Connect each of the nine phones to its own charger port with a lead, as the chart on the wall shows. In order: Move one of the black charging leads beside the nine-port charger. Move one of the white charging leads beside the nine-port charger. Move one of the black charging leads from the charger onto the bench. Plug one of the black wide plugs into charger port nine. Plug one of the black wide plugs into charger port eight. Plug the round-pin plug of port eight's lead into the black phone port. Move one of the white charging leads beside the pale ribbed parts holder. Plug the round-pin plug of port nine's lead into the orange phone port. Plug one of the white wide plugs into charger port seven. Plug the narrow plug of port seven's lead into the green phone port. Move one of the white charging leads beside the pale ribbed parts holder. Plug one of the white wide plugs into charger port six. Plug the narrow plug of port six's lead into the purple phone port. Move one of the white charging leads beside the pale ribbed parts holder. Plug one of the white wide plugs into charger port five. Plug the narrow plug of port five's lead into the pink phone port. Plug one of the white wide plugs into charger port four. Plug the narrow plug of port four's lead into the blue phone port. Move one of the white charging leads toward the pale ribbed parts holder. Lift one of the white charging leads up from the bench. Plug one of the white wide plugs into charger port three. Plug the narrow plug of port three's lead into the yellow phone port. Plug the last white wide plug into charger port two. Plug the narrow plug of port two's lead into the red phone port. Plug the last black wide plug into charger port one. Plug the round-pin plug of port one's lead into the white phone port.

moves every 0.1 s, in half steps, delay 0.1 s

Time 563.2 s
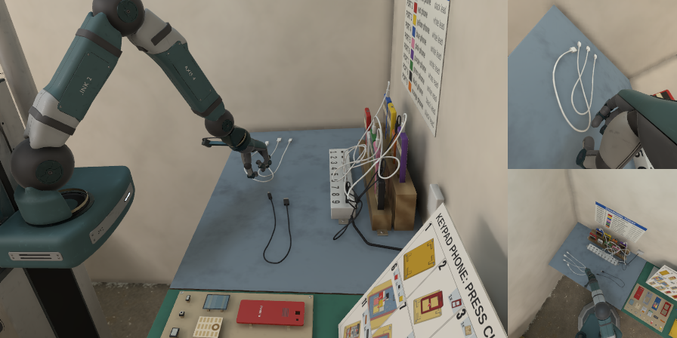C528 R494646514513599489563500577009t517530606i518565608m506543574e435519466

R503528508t500501500i500499500
R501522503i500498499
R500522500t500499500i500500501
R500522500t500501499i500498499
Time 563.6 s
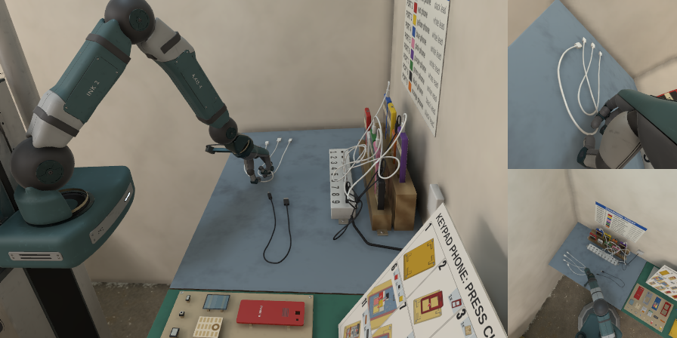C528 R496652516513599489563500578006t517532606i518562607m506543574e439524470

R500520500t500500501i500500501
R498516499i500501501
hold
hold
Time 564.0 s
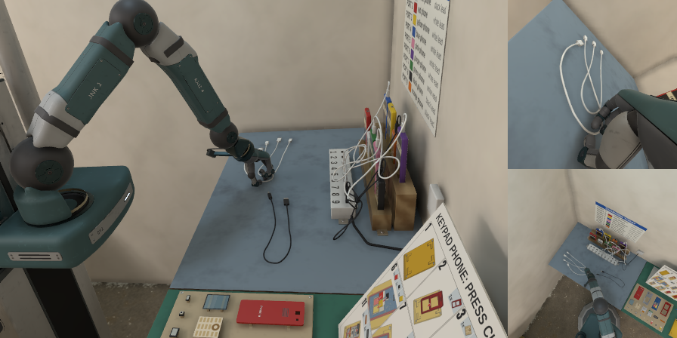C528 R496655516514599490563499578004t517532606i518561606m506543574e440526471

R498516499i499502503
R499518497t501499501
hold
Rt502499502i499503504
Ri499504504
hold
Rt502504502i500498503
Rt501504501i500497502
Ri500496501
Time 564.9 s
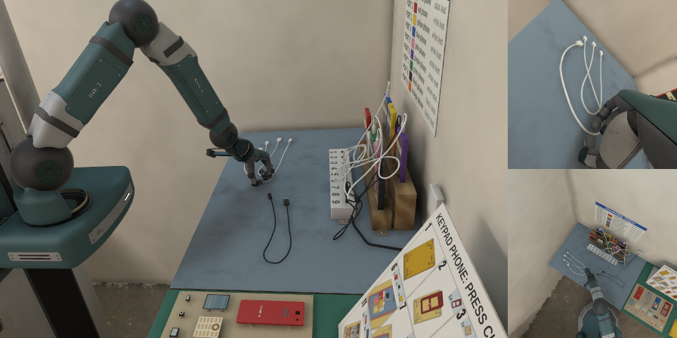C528 R496654517514599490563499578004t517533606i518560607m506543574e440526471

Rt500502500i500496501
R496520494
Rt500501500i500496501
Rt500496501
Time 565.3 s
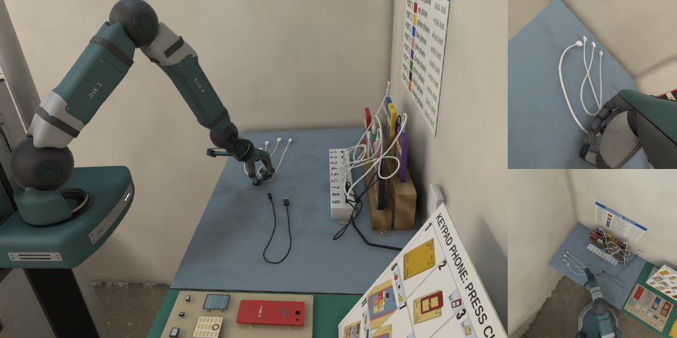C528 R496654517514599491563498578000t517537606i519557606m506543574e440526471

hold
Ri500497502
Rt501500500i500501501
Rt501502499i500499500m500500499
Rt501505498i501497499m500500497
hold
Rm500500497
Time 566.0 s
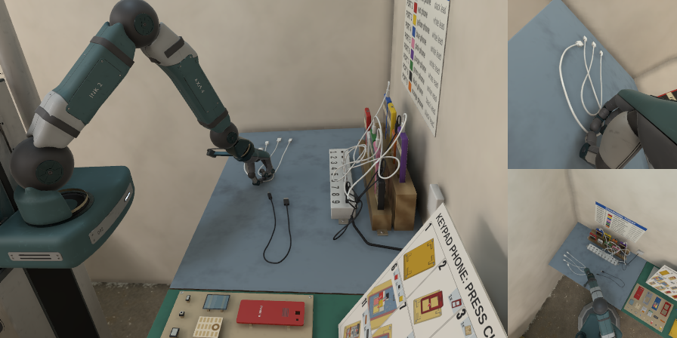C528 R496655517514599490563499578000t518537604i519556605m506543573e440526471

Rm500500497
Rm500500497
Rm500500497
Rt500501500m500500497
